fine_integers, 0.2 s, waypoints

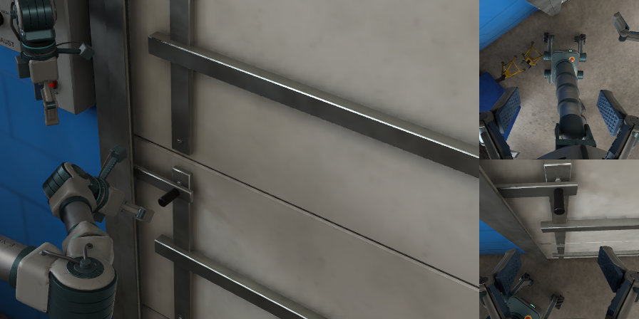R 430 -98 1042, 63 39 -67, 53 -85 1, 96. L 307 63 1202, 0 0 -100, 0 -100 0, 96. Camera 104 -1369 2052, 34 75 -56, 92 -38 4
43002,-9832,104168,-25811,-7401,-11528,9555,30720,6309,120177,-31410,-32,21,9599

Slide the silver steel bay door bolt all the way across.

42178,-10372,104521,-25849,-7397,-11490,9556,30759,6314,120170,-31412,-29,4,9600
